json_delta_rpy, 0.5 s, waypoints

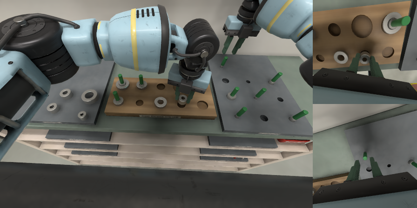R 691 -278 104, 0 1 -100, -2 -100 -1, 30. L 468 -78 64, 1 0 -100, -31 -95 0, 29. Base. Head 3 56. Camera 185 3 438, 56 2 -83, 4 -100 0

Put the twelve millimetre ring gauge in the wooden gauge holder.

{"right": {"position": {"x": 0.4, "y": -0.4, "z": -9.7}, "rotation": {"roll": -0.2, "pitch": -0.2, "yaw": 0.0}}, "left": {"position": {"x": -0.5, "y": -0.3, "z": -7.8}, "grip": 0.00}, "base": {"forward": -0.1, "left": 0.2, "turn_left": 0.0}}
